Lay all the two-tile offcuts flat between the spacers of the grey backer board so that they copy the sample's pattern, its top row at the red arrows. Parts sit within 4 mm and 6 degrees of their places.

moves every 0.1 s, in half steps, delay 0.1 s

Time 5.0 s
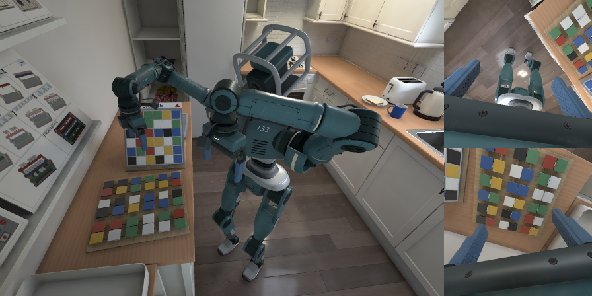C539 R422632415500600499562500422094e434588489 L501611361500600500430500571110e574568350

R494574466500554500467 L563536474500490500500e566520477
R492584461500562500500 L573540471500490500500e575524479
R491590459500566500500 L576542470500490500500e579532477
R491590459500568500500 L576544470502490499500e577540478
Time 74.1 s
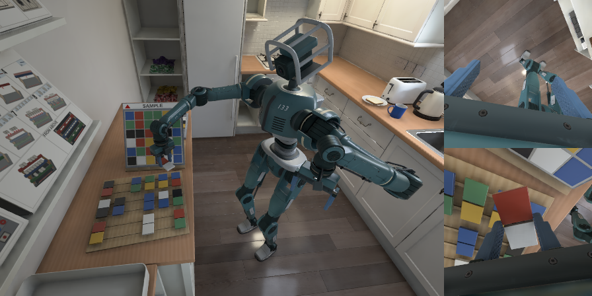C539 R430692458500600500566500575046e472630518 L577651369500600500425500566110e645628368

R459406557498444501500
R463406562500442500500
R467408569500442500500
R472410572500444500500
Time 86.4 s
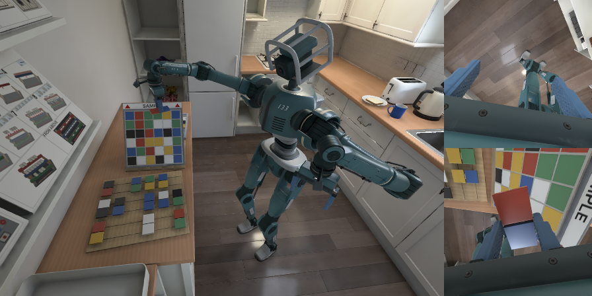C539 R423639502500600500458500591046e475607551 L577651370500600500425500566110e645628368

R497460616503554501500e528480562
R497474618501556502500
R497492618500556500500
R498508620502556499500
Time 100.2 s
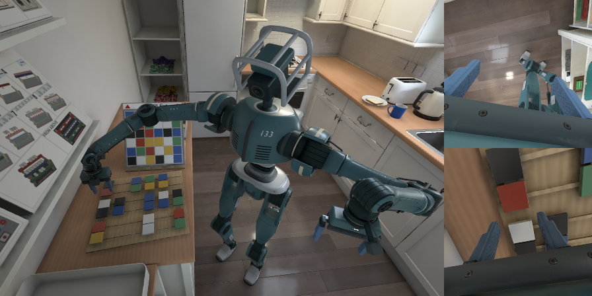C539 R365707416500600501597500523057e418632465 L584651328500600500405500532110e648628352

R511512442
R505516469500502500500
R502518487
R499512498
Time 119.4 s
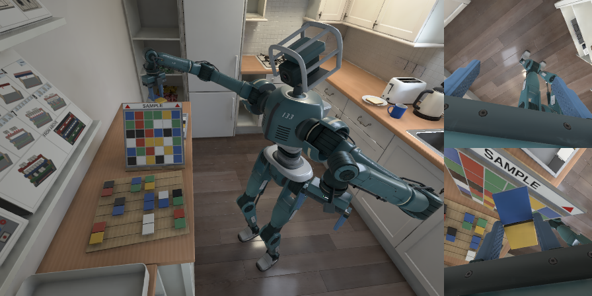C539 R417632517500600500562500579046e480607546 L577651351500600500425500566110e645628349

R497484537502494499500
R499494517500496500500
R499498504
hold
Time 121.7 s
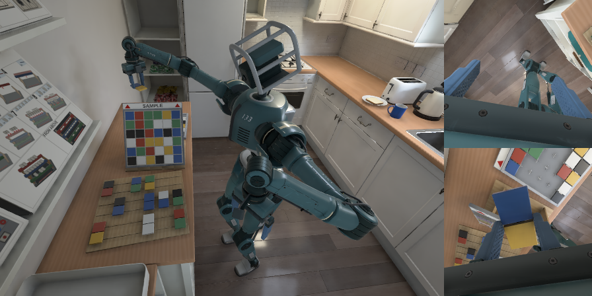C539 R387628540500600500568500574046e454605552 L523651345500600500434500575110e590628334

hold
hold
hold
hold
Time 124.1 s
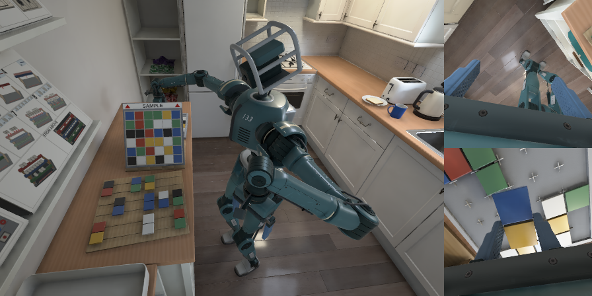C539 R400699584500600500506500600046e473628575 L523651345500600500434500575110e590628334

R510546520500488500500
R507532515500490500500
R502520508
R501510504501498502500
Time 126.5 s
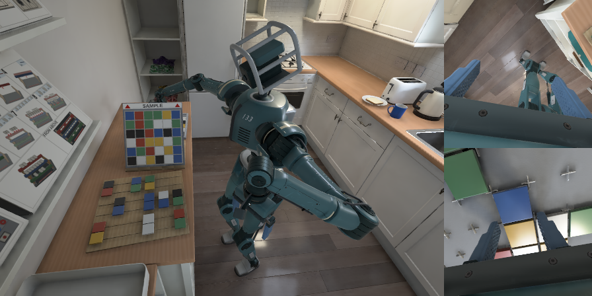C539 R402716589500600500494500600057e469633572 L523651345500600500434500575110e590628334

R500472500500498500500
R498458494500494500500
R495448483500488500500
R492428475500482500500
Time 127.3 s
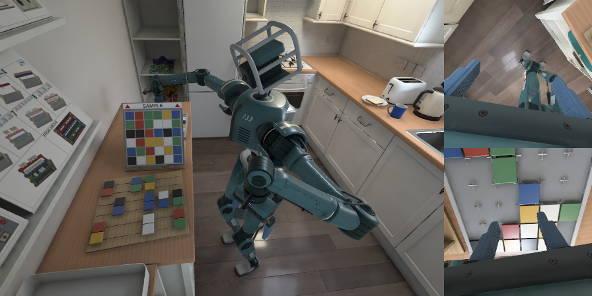C539 R400688581500600500473500596057e474626576 L523651345500600500434500575110e590628334

R491380452499470498500
R492380448499468498500
R495384445499468498500
R497386438499468498500e472468477
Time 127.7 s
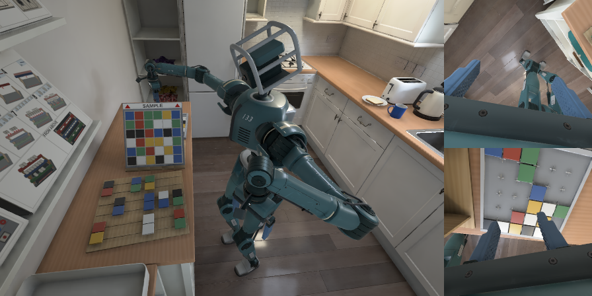C539 R398662571500600500452500588057e473623575 L523651345500600500434500575110e590628334

R504392432499468498500e476464478
R512404425500470500500
R518416417500470500500e481468481
R522434403499472498500e488460481
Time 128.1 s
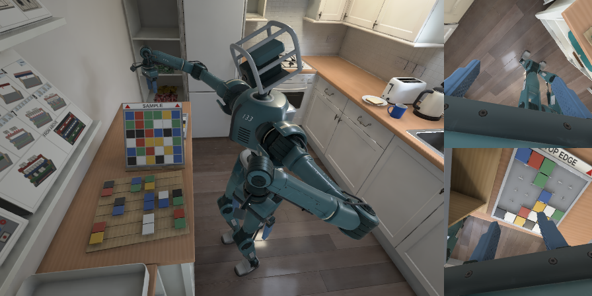C539 R400640556500600500433499574057e468616571 L523651345500600500434500575110e590628334

R526448389499474498500e490456480
R529464380499478498500e486464477
R532478375497480499500
R533488372498480501500
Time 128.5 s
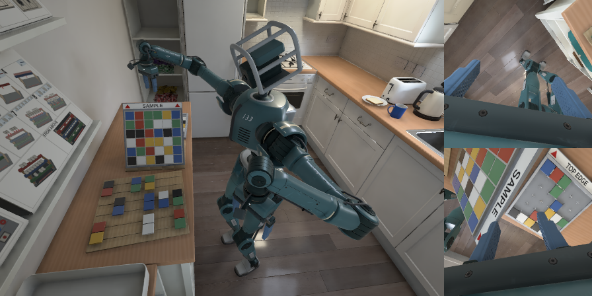C539 R407629532500600501420500560057e465608567 L523651345500600500434500575110e590628334

R533496372498480501500e478468465
R533500372497480499500e476464457
R535504372497482499500e469470449
R535510372497482499500e465478442
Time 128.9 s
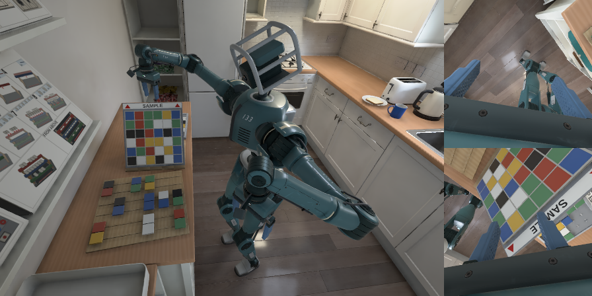C539 R414628505500600501412500548057e460601559 L523651345500600500434500575110e590628334

R533512370497482499500e464478434
R533516372497482499500e465480427
R535522372498480501500e467484422
R536530375498480501500e470488417
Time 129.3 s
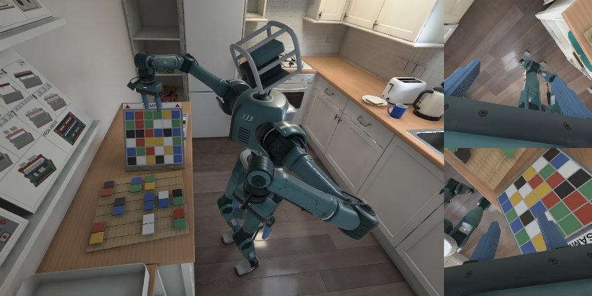C539 R422631477500600501407500536057e453596545 L523651345500600500434500575110e590628334

R537534377497480499500
R536546382497480499500
R536558388497480499500
R535574399498480501500
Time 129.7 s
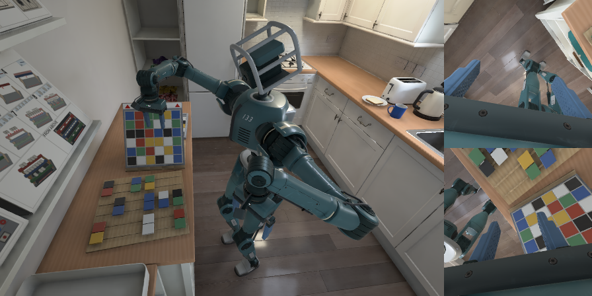C539 R430640452500600501402500521057e447595526 L523651345500600500434500575110e590628334

R535590411498480501500
R535602426498480501500
R535608437498480501500
R533616446498480501500
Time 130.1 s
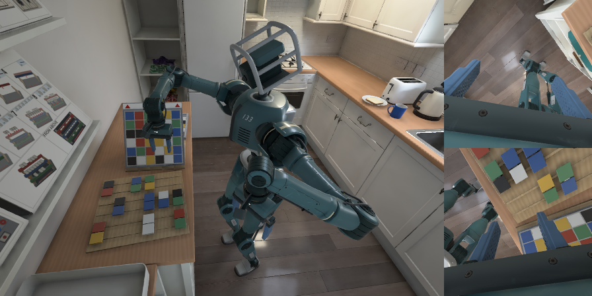C539 R438659434500600501400500506057e443602509 L523651345500600500434500575110e590628334

R533620452497480499500
R532620461497482499500
R532622467498482501500
R528614476498484501500
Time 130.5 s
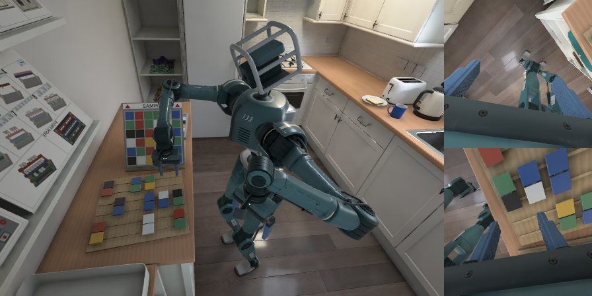C539 R444685424501600500400501492057e441614498 L523651345500600500434500575110e590628334

R524602484498484501500
R518584492500488500500
R514566498500492500500
R510546499498494501500
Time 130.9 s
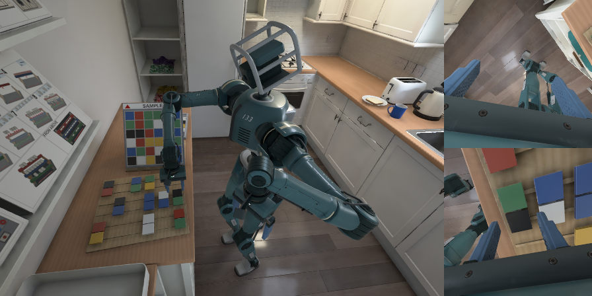C539 R449705421501600501402501481057e442627492 L523651345500600500434500575110e590628334

R506530500498494501500
R502514499
R500504500
hold
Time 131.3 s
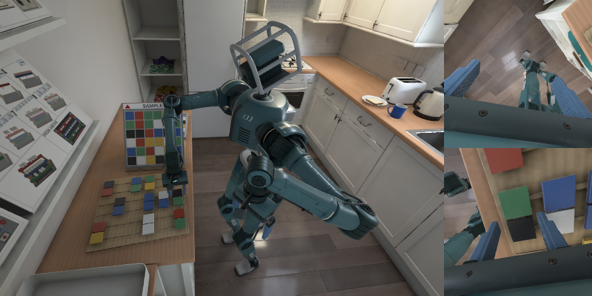C539 R450711421500600500402500478057e442631490 L523651345500600500434500575110e590628334

hold
R497516503
R495532506
R497530505
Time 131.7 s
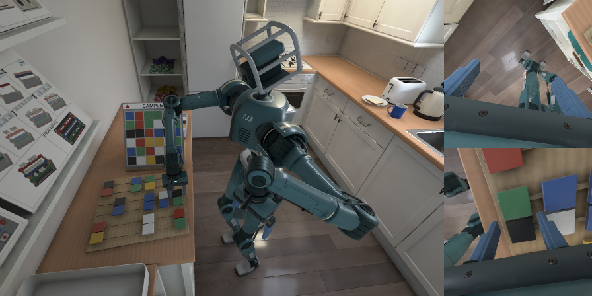C539 R450713421500600500402500478057e442631491 L523651345500600500434500575110e590628334

R499516503
R500506500
hold
hold
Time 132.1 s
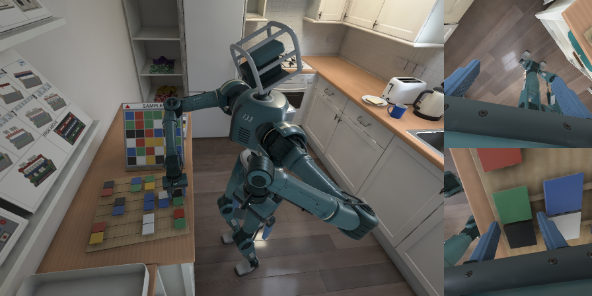C539 R450717422500600500402500478057e442634491 L523651345500600500434500575110e590628334

R502500499500500500481
hold
R500500500
hold
hold
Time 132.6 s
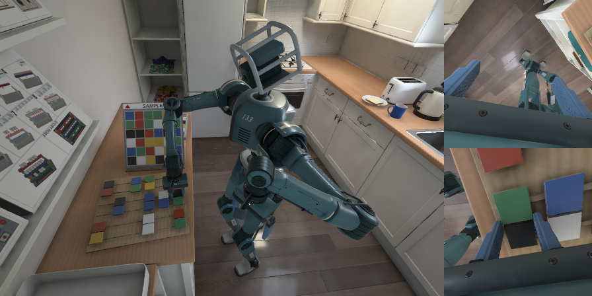C539 R450717422500600500402500478046e442634490 L523651345500600500434500575110e590628334

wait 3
R500488500
R498472501
R491456499500504500500
R481444500500508500500
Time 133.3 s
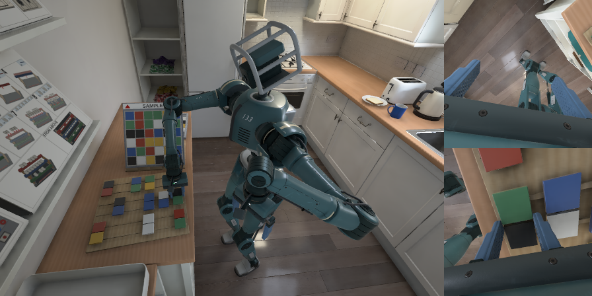C539 R450714422500600500402500478046e442632491 L523651345500600500434500575110e590628334

R473424502502510499500
R464404505502512499500
R457390511500514500500e496440522
R454382521500516500500e499432530
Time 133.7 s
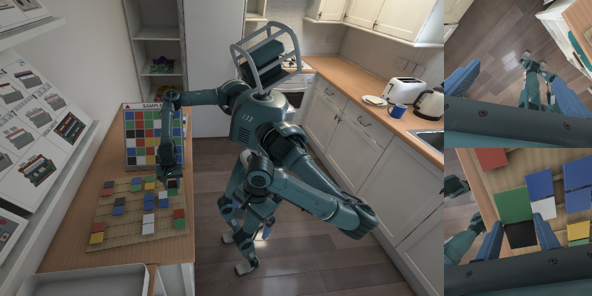C539 R444698422500600500401500485046e441624494 L523651345500600500434500575110e590628334

R453378531500516500500
R452380540502516499500
R450384549502516499500
R451386557501516502500
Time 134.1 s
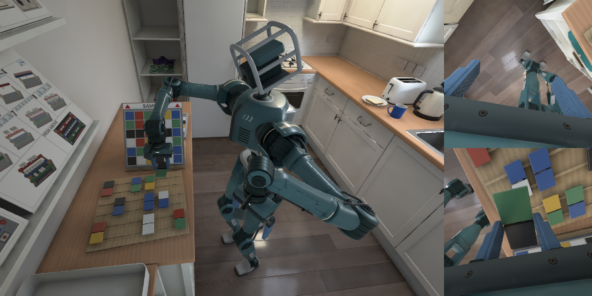C539 R434672428500600500400500497046e441611502 L523651345500600500434500575110e590628334

R454394567501518502500
R453400576502518499500
R452412588502518499500
R456426600502516499500
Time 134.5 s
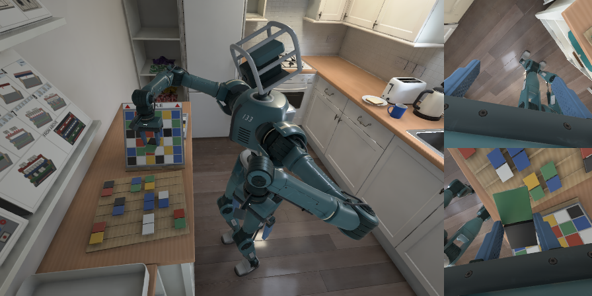C539 R424649442500600500401500510046e443601515 L523651345500600500434500575110e590628334

R458438614500516500500
R461450621500516500500e524488583
R464462625503518501500e527494580
R464470625503518501500e528502575
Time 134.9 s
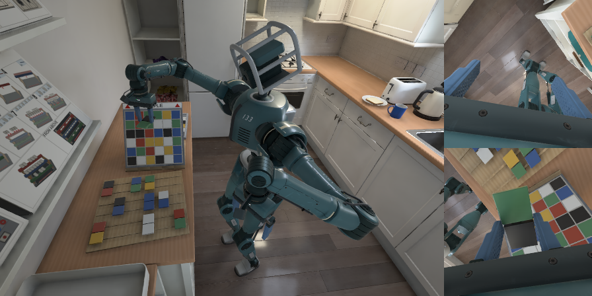C539 R415635466500600499403500522046e447598532 L523651345500600500434500575110e590628334

R465478628502516499500e530510575
R465482630502516499500e530512568
R468488632502516499500e530514562
R470490631502516499500
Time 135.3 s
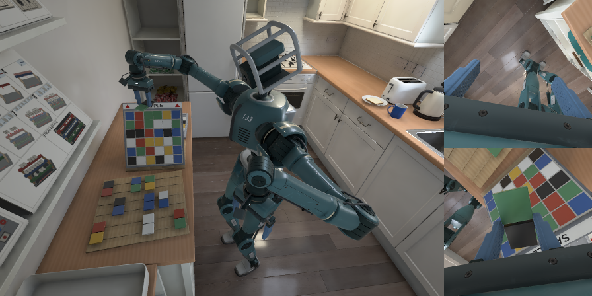C539 R408629494500600500406500535046e453599548 L523651345500600500434500575110e590628334

R470496631500516500500
R468500632501518502500
R468508632503520501500
R469518629503520501500
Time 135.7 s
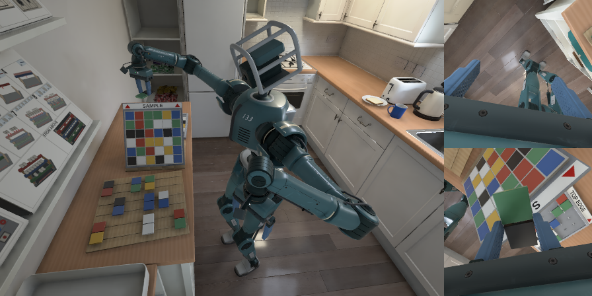C539 R401628522500600499411501546046e459603559 L523651345500600500434500575110e590628334

R472536624502524499500
R475554615502528499500
R478582591503534501500
R482606564503540501500e515532522
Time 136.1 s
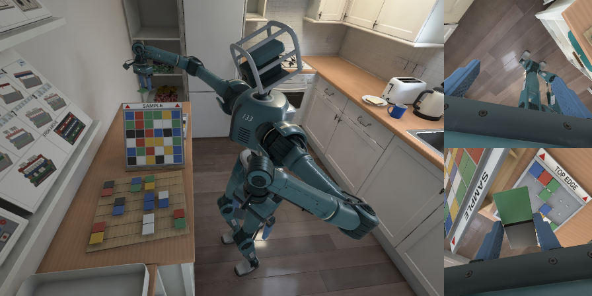C539 R395636549501600499421501561046e462608564 L523651345500600500434500575110e590628334

R486622536503542501500
R491628518501542502500
R496632501501540502500
R498630492501540502500
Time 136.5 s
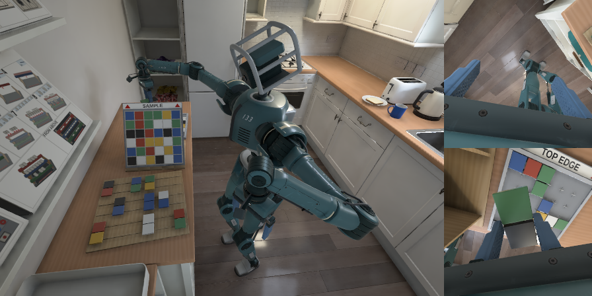C539 R391665558501600500446500584046e465618569 L523651345500600500434500575110e590628334

R499630484501540502500
R502628480500540500500
R502614479500536500500e488524487
R502600479499532503500e483520486
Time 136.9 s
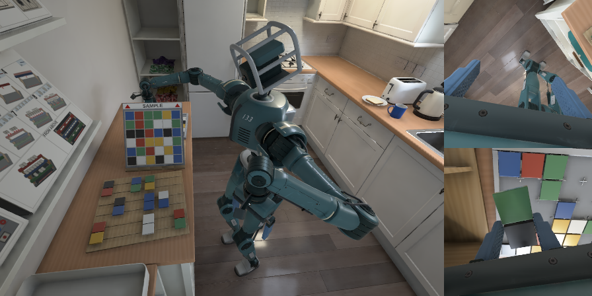C539 R391689555501600500470500595046e464623568 L523651345500600500434500575110e590628334

R502580480499526503500e483514486
R502562487500520500500e487518485
R501542489500514500500e493512490
R502526493500508500500
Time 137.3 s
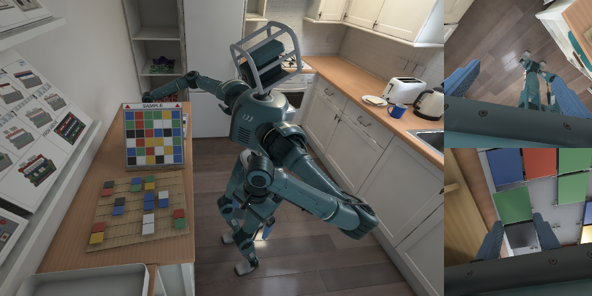C539 R392707552500600500490500600046e461627565 L523651345500600500434500575110e590628334

R501512496
R500504500
hold
hold
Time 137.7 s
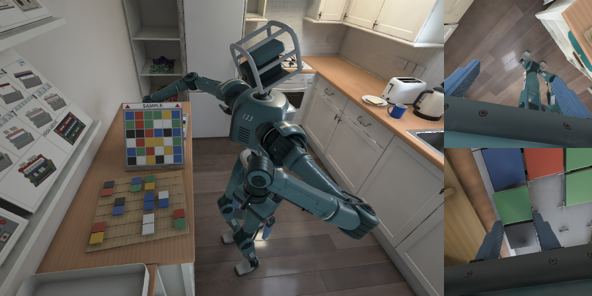C539 R392711551500600500494500600046e460628564 L523651345500600500434500575110e590628334

R501512502
R503524501
R503524501
R500514500
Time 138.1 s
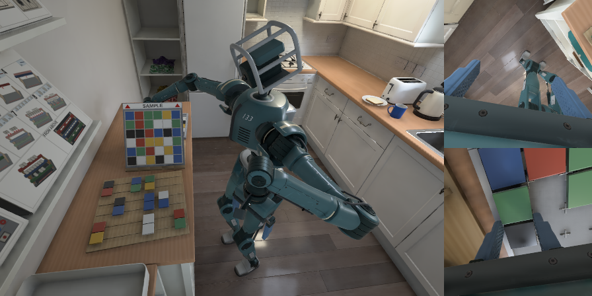C539 R392715551501600500494500600046e459629563 L523651345500600500434500575110e590628334

R500506500
R499504498500502500511
R500502500
R500500500500500500500
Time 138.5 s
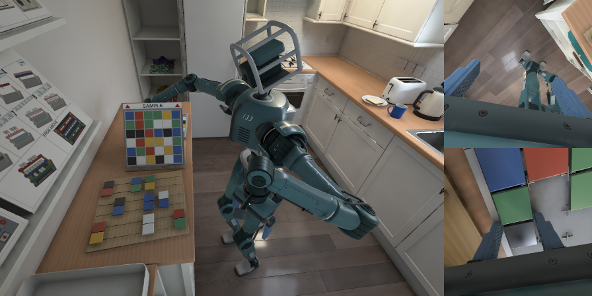C539 R392716551500600500494500600055e459630563 L523651345500600500434500575110e590628334

hold
hold
hold
R500488500
R501474502
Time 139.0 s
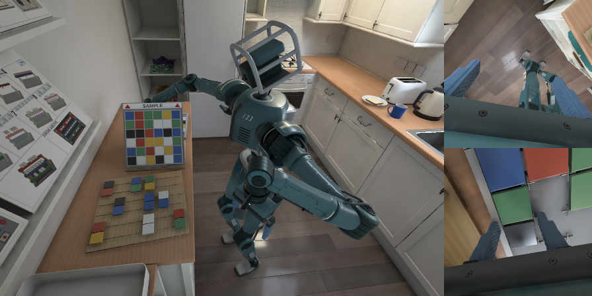C539 R392716551500600500494500600057e459630563 L523651345500600500434500575110e590628334

R498458507500492500500
R494446514500486500500
R490428520500478500500
R488408521500472500500
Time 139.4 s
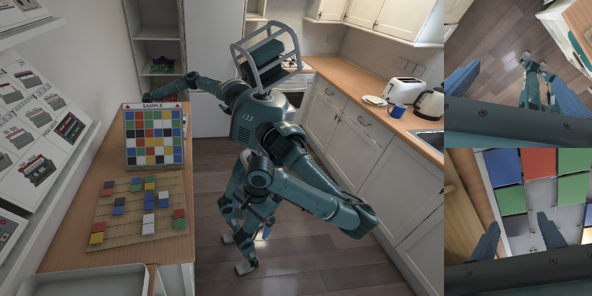C539 R391706553500600500487500599057e461627565 L523651345500600500434500575110e590628334

R488390521500468500500
R489378518500464500500
R490374514500462500500
R490372507499462498500
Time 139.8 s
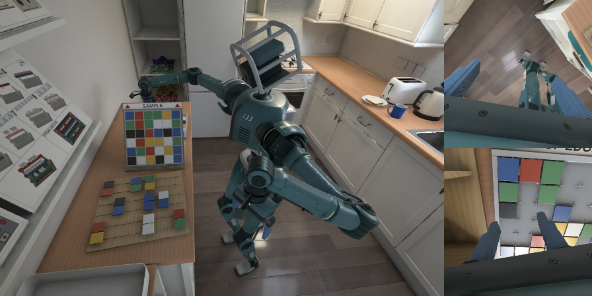C539 R389681557499600500462500593057e463622567 L523651345500600500434500575110e590628334

R490374501501462497500e488458481
R491376492501460497500e483454474
R496376480500458500500e483454474
R500380466500458500500e487452471
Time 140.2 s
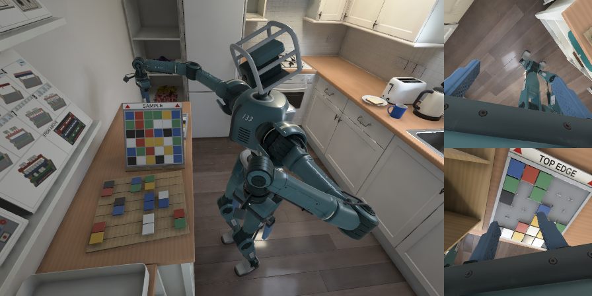C539 R387654557500600500437500577057e461614564 L523651345500600500434500575110e590628334

R507394443500460500500
R512412419499460498500
R516438397499462498500
R519460381500466500500
